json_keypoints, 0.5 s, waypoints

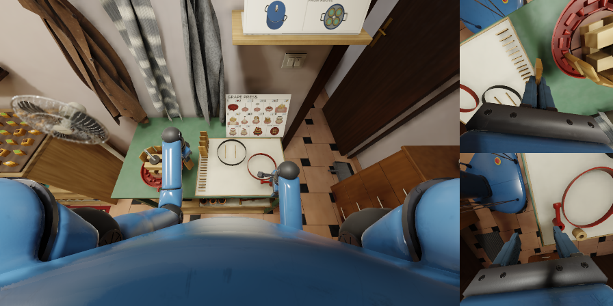R 321 -218 176, 0 0 -100, 100 -3 0, 67. L 478 238 194, 4 -1 -100, 55 83 1, 8. Base. Head 0 61. Camera 95 1 936, 49 0 -87, 0 -100 0
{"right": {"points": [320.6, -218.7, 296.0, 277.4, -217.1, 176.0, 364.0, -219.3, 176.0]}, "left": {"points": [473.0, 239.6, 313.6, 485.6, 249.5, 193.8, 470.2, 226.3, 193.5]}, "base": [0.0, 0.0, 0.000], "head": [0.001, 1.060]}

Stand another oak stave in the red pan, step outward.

{"right": {"points": [320.9, -219.1, 295.8, 277.7, -217.5, 175.8, 364.3, -219.6, 175.8]}, "left": {"points": [403.8, 314.1, 331.4, 407.3, 322.6, 211.4, 415.6, 304.4, 212.0]}, "base": [0.1, 0.0, 0.000]}
